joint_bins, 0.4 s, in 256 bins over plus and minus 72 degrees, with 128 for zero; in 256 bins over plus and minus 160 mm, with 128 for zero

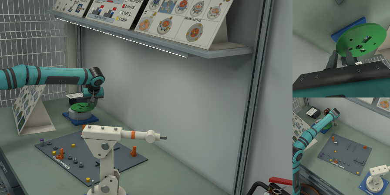R joints 16 15 83 29 72 -77, 848 -124 115, 29 39 -87, -81 59 -1, 24. Base. Camera -455 -1405 797, 78 54 -33, 58 -81 4

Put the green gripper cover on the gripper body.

121 136 117 129 137 118 0 128 128 128
